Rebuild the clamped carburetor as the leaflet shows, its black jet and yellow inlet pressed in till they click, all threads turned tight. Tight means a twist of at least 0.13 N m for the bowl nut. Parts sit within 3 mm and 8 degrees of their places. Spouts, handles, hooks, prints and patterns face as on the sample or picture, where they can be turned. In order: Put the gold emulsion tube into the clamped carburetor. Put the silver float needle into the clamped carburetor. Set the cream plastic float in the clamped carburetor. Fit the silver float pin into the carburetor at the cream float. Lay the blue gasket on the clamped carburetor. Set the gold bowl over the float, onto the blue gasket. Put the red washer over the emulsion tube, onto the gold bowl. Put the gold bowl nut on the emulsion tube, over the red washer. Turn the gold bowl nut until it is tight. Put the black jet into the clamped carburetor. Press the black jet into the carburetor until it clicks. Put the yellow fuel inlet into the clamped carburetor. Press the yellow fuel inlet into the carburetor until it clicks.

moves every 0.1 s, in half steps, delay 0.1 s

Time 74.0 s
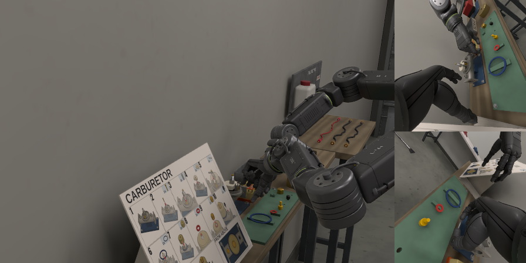C516 R558655630484598506454498411012t514521591i514556592m505536559r491534553l482533548e630575681 L544635587455589507513514402076t512505604i520417606m505416606r492466556l483467550e573597487

R418436476499492498500
R425458478498492499500e446504449
R439476482e453510453
R458490488499496502500
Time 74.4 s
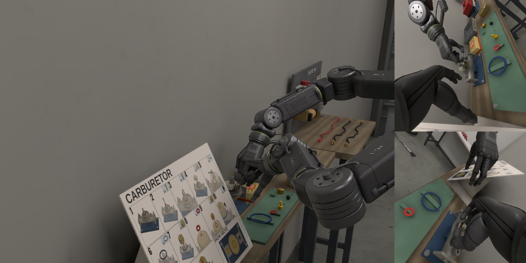C516 R545643627485599505459499409012t514521591i514556592m505536559r491534553l482533548e623574675 L544635587455589506513514402076t512505604i520417606m505416606r492466556l483467550e573597487

R475500493
hold
R498500499500498500500
hold
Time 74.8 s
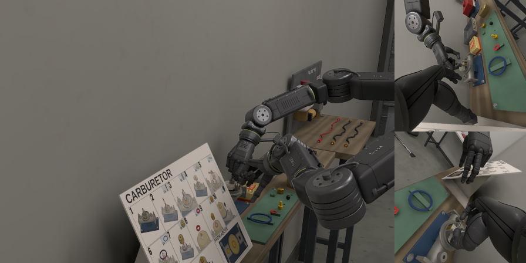C516 R539643625485599505460498408012t514521591i514556592m505536559r491534553l482533548e618575670 L544635587455589507513514402076t512505604i520417606m505416606r492466556l483467550e573597487

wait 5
R504498501
hold
hold
hold
hold
R502500501
R502504501502498501500
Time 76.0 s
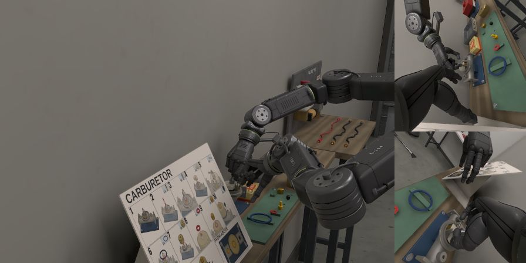C516 R539642626485599505461498408012t514521591i514556592m505536559r491534553l482533548e618575670 L544635587455589507513514402076t512505604i520417606m505416606r492466556l483467550e573597487

R504508499
R504510499
R504510499500498500500
R502508501500498500500
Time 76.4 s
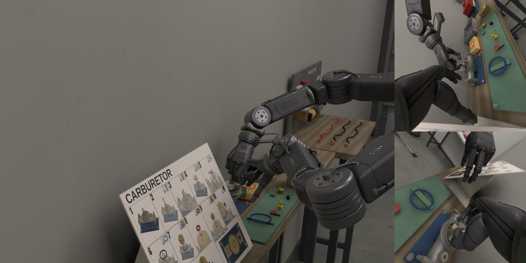C516 R539644625485599505462499407012t514521591i514556592m505536559r491534553l482533548e618576669 L544635587455589507513514402076t512505604i520417606m505416606r492466556l483467550e573597487

R502508501
R502506501
R504504501
hold
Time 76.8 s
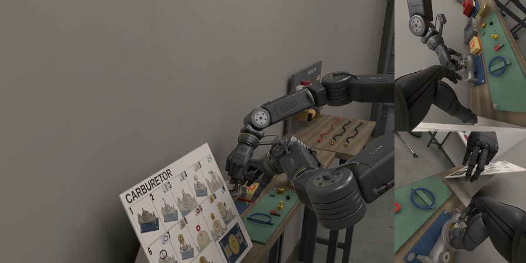C516 R539645625485599505463499407012t514521591i514556592m505536559r491534553l482533548e618577669 L544635587455589507513514402076t512505604i520417606m505416606r492466556l483467550e573597487

hold
hold
Ri500499500
Rt500499500i500499500
Ri500501500
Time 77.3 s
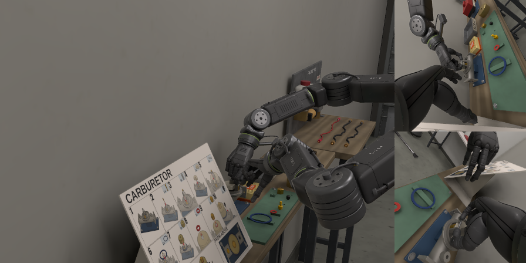C516 R539646626485599505463499407012t514521591i514556592m505536559r491534553l482533548e618577669 L544635587455589507513514402076t512505604i520417606m505416606r492466556l483467550e573597487

Rt500498500i500502500
Rt499496500i499506500m500500501r500500501l500500501
R502500499i499506500m500500502
Rm500500502r500500502l500500501
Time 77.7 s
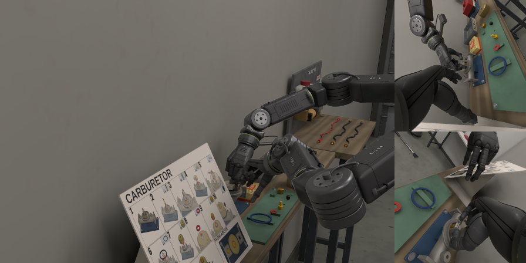C516 R539646626485599505463499407016t514519591i514558592m505536559r491534553l482533548e618577669 L544635587455589507513514402076t512505604i520417606m505416606r492466556l483467550e573597487

Rt500499500m500500502l501500501
hold
hold
R504492501l500500501 L506502508499500498500
R504484501 L512506516500500494500
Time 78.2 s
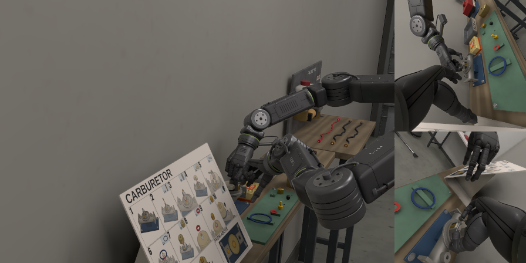C516 R539646625485599505463499407020t513517591i514562592m505536562r491534555l482533549e618578669 L544635587455589507513514402076t512505604i520417606m505416606r492466556l483467550e573597487

R508470507501506502500 L521514535498500485500
R517458513502512507500t500497500i500502500 L530522553499500477500
R535450529503520511500t499492501i499508500e540438549 L540536570496500470500
R555448547504528514500t499487507i499513507 L546548578496500465500
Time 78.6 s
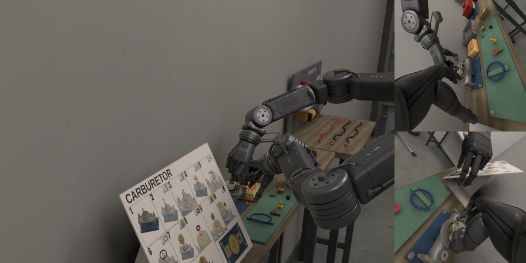C516 R540642626484598506460499408021t513516591i513563592m505536562r491534555l482533550e619574671 L547637592461592506514512402076t512505604i520417606m505416606r492466556l483467550e571599492

R574458566506534516500t499487511i499516513 L544558576497500462500
R591472579505538518500t501488511i500510511e590424568 L538564563497498460500
R600484584503540520500t502492506e605454568 L526562545499498462500
R603490582503540520500t500496503i500502502e628504573 L515554527497498468500
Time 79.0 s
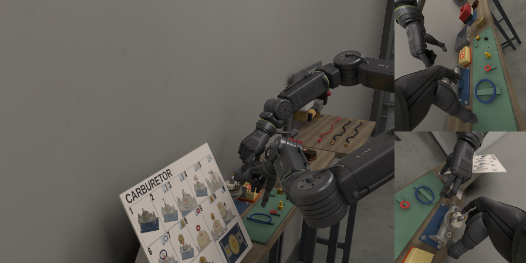C516 R550635637476596514444498417046t513500602i512581604m505536562r491534555l482533550e631561682 L554647604482598504516507401076t512505604i520417606m505416606r492466556l483467550e570605504

R600494579503540520500e638544568 L508540515499500477500
R592498577504540520500i500501500e639562553 L505526506499500483500e500506513
R576496568506538521500e623556536 Le498498508
R561498555507536519500e596550520
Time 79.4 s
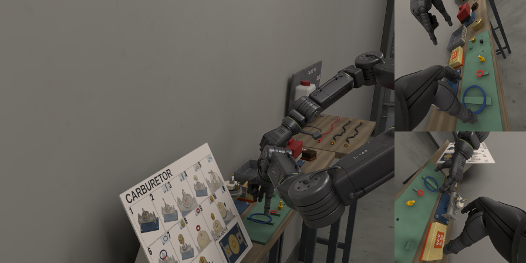C516 R567634652469592523426491433051t513496605i512583605m505536562r491534555l482533550e658567695 L556655608498600502517502401076t512505604i520417606m505416606r492466556l483467550e570607510

R543498538504528514500e569532512
R526498524503520511500 L499500498
R515498513
hold
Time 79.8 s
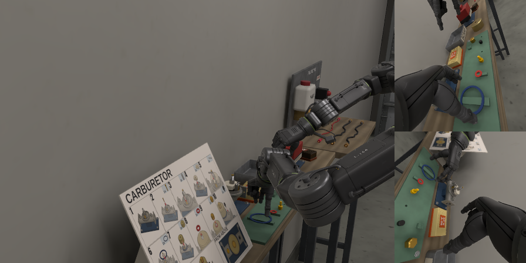C516 R574634658466589529418487444051t513496605i512583605m505536562r491534555l482533550e667571696 L556655608499600502517502402076t512505604i520417606m505416606r492466556l483467550e570607510

R504498501502502501500
hold
hold
hold
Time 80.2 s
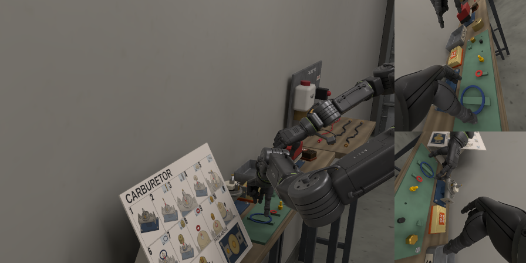C516 R575634659465589531417486446051t513496605i512583605m505536562r491534555l482533550e668571696 L556655608499600502517502402076t512505604i520417606m505416606r492466556l483467550e570607510

hold
hold
R499500496 L501498496
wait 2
R501498496
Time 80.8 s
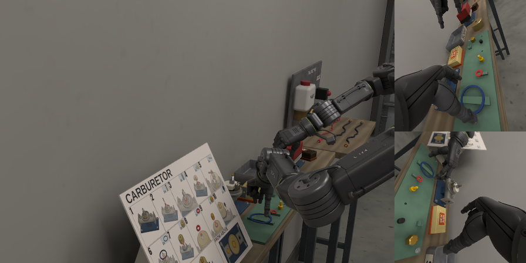C516 R574634659465589531417486446051t513496605i512583605m505536562r491534555l482533550e668571696 L556655607499600502517502402076t512505604i520417606m505416606r492466556l483467550e570607510

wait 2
L501506498
L501512498
L501524498
L501532498501500498500
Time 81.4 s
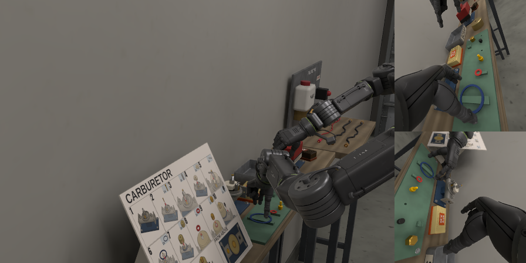C516 R574634659465589531417486446051t513496605i512583605m505536562r491534555l482533550e667571696 L556657607499600502517502402076t512505604i520417606m505416606r492466556l483467550e570608510

L502534499
L502532499
L503524497
L502514499
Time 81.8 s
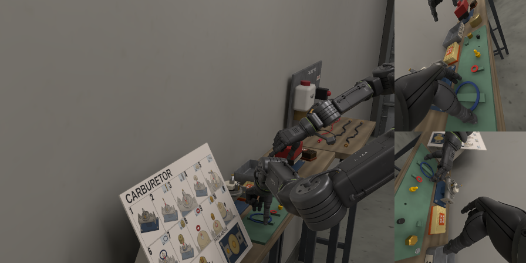C516 R574634659465589531417486446051t513496605i512583605m505536562r491534555l482533550e667571696 L556662608500600502517502401076t512505604i520417606m505416606r492466556l483467550e571610510

L501506498
L501502498
hold
Lt500497500i500501500m500502500
Lt500495500i500503500m500504500
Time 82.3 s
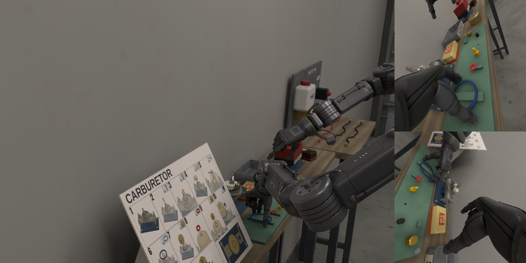C516 R574634659465589531417486446051t513496605i512583605m505536562r491534555l482533550e667571696 L556663608500600502517502402076t512505604i520417606m505416606r492466556l483467550e571610510

Lt500495500i500503500m500504500
Lt500496500i500503500m500504500
Lt500495500i500503500m500505500
Lt500495500m500505500
Lt500495500i500503500m500505500
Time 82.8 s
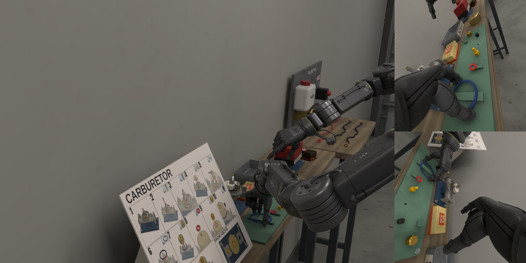C516 R574634659465589531417486446051t513496605i512583605m505536562r491534555l482533550e667571696 L556663607500600502517502402064t512498605i520421606m505422605r492466556l483467550e571610510

Lt500501500m501500500
Li500503500
Lt500495501i500499500m500502500r500500499
Lt500492501r500500498l500500498
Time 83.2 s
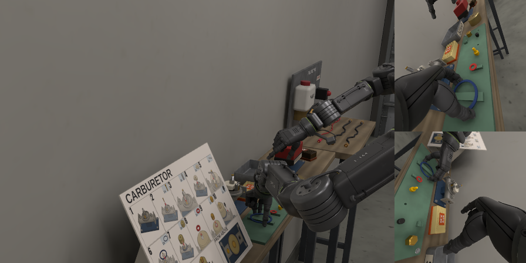C516 R574634659465589531417486446051t513496605i512583605m505536562r491534555l482533550e667571696 L556663607500600502517502402062t512499604i520424606m506423606r492466556l483467550e571610510

Lt500493500r500500497
Lt500496500i500501500l500500498
Lm500504500r500500498l500500498
Lr500499498
Ll500499499
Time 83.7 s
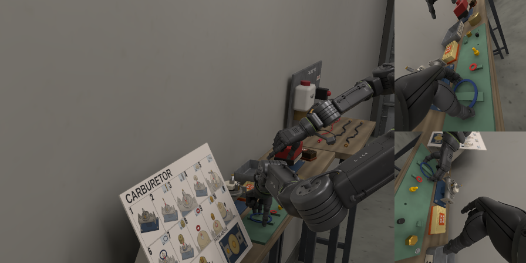C516 R574634659465589531417486446051t513496605i512583605m505536562r491534555l482533550e667571696 L556663608500600502517502402061t513496605i520422606m505423606r492466552l482467547e571610510

hold
Rt500499500i501501500m500500501
Rt500498500i502502500m499501510
Rt500496499i505504499m499511528
Rt500495499i506505499m499537539
Ri505504499m501548530
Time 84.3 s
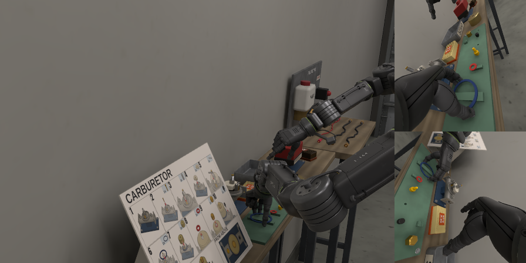C516 R574634659465589531417486446055t513494605i515585605m504538576r491534555l482533550e667571696 L556663607500600502517502402061t513496605i520422606m505423606r492466551l482466546e571610510

Rt500497499m501535513
Rm501521501
hold
hold
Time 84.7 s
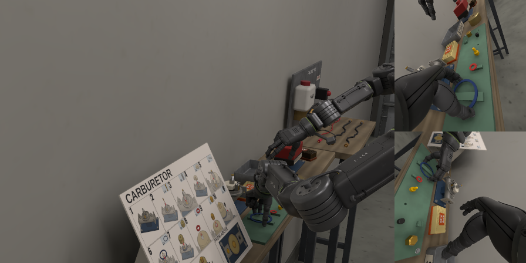C516 R574634659465589531417486446081t513490603i520589604m505584606r491534555l482533550e667571696 L556663607500600502517502402061t513496605i520422606m505423606r492466551l482466546e571610510

hold
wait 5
L502494499
L502486499500498500500
L501466498
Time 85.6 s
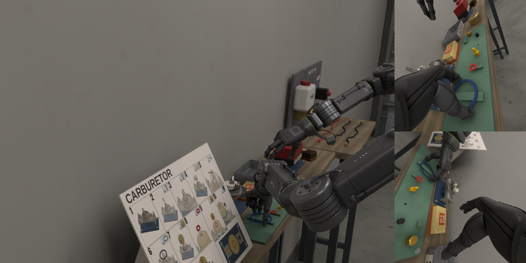C516 R574634659465589531417486446081t512489603i520589604m505589605r491534555l482533550e667571696 L556663608500600502517502402061t513496605i520422606m505423606r492466551l482466546e571610510

L498444499500496500500i499501500m501503499
L494414505500494500500
L488392511500492500500
L477382522500490500500
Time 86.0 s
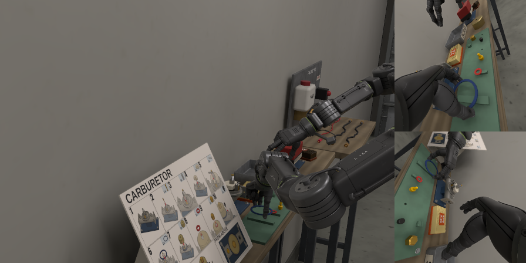C516 R574634659465589531417486446081t512489603i520589604m505589605r491534555l482533550e667571696 L556655608500600502519502402061t513496605i520422606m506423605r492466551l482466546e570608510

L463384535500490500500
L445406551500488500500
L431434565500488500500
L425472570500488500500
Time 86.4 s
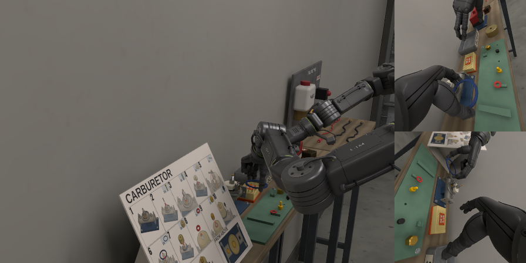C516 R574634659465589531417486446081t512489603i520589604m505589605r491534555l482533550e667571696 L548636614500600502526502403061t513496605i519422606m506423605r492466551l482466546e564600519

L426506568500490500500
L440532553501490502500e501496569
L458544538501490502500
L477540520
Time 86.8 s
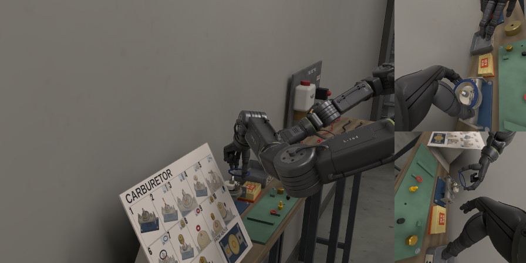C516 R574634659465589531417486446081t512489603i520589604m505589605r491534555l482533550e667571696 L538636624501600502531501405061t513496605i519422606m506423605r492466551l482466546e563598529

L489530507
L496518501
hold
L501502498500498500500
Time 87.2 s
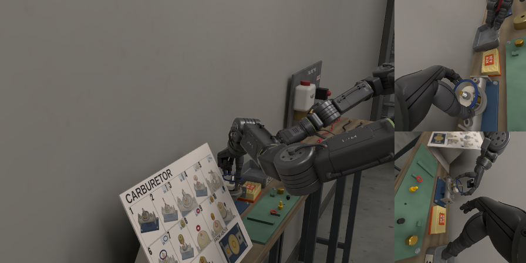C516 R574634659465589531417486446081t512489603i520589604m505589605r491534555l482533550e668571696 L535641627500600502534502406061t513496605i519422606m506423605r492466551l482466546e564599533

hold
hold
hold
hold
hold
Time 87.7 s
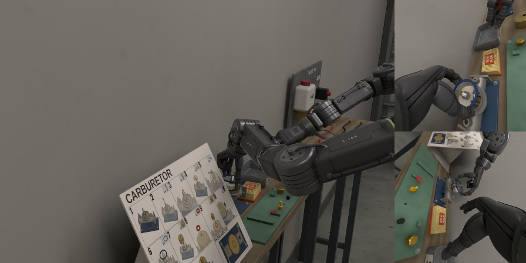C516 R574634659465589531417486446081t512489603i520589604m505589605r491534555l482533550e668571696 L535642627500600502534502406061t513496605i519422606m506423605r492466551l482466546e564600533

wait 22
Lt499496500i501501500m499503500
L501500496
L501502496501500498500
L501504496
L501504496501500496500
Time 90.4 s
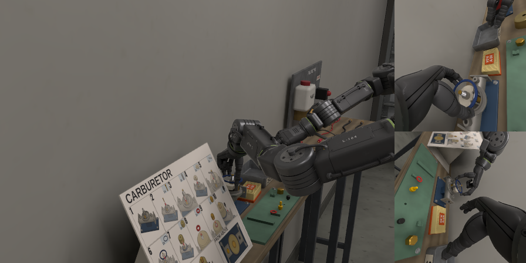C516 R574634659465589531417486446081t512489603i520589604m505589605r491534555l482533550e668571696 L535642627500600502534502406061t512496605i520422606m505423605r492466551l482466546e564600533

L501506496501500496500
L501508496
L501512496
L501514496
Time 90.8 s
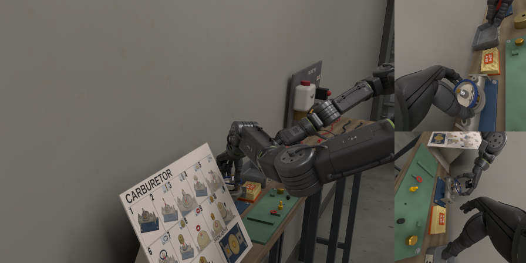C516 R574634659465589531417486446081t512489603i520589604m505589605r491534555l482533550e668571696 L535644627502600502534501406061t512496605i520422606m505423605r492466551l482466546e565600533

L503514497
L503516497t501496500
L502516499
L501516498
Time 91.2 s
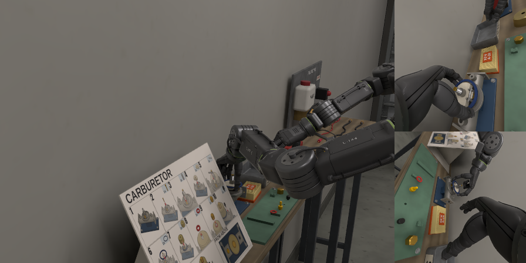C516 R574634659465589531417486446081t512489603i520589604m505589605r491534555l482533550e668571696 L535646627502600502534501406061t512496605i520422606m505423605r492466551l482466546e565601533

L501516498
L501516498
L501512496
L501508496
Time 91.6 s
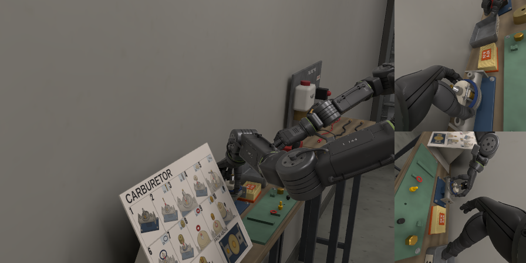C516 R574634659465589531417486446081t512489603i520589604m505589605r491534555l482533550e668571696 L535649627502600502534501406061t513496605i520422606m505423605r492466551l482466546e566602533

L501504496
hold
hold
L502500499
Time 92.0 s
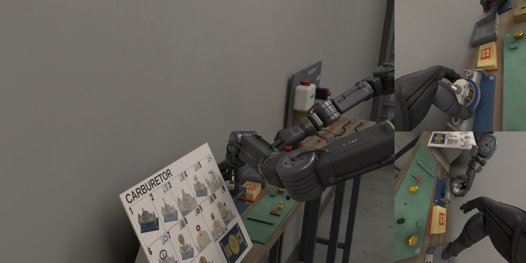C516 R574634659465589531417486446081t512489603i520589604m505589605r491534555l482533550e668571696 L534650627502600502534501406061t513496605i520422606m505423605r492466551l482466546e566603533

hold
hold
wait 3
Li499501500m501502500
hold
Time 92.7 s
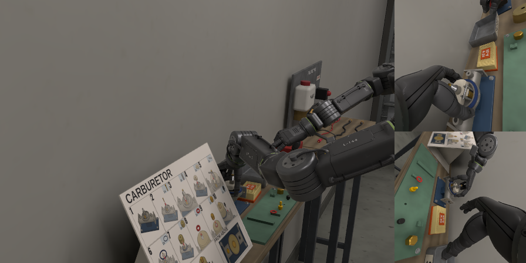C516 R574634659465589531417486446081t512489603i520589604m505589605r491534555l482533550e667571696 L535650627502600502534501406061t512497605i520423605m505424605r492466551l482466546e566603533

hold
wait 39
R502498499t500503501i500498501m500499500 Lt501496500m499503500
R507500504t500508501i500492501m500494500 Lt501498500m500501500
R513502514501498498500 Lt500501500i500499500m501500500
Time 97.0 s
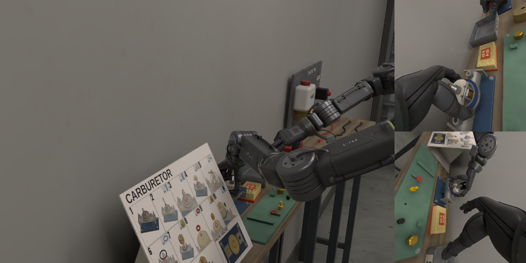C516 R574634659465589531417486446081t512491604i520588605m505589605r491534555l482533550e668571696 L535650627502600502534501406061t512497604i520423605m505423605r492466551l482466546e566603533

R526508531501494496500i500496500m500494500 Lm501499500
R540512549502490494500t500504500m500498500l500500499 Lt500502500i500498500m500498500
R555518568500488492500t500500501m500499500l501500500 Lt500502500i500497500m500497500
R564522581501486490500t500499500 Lt500503500i500496500m500496500
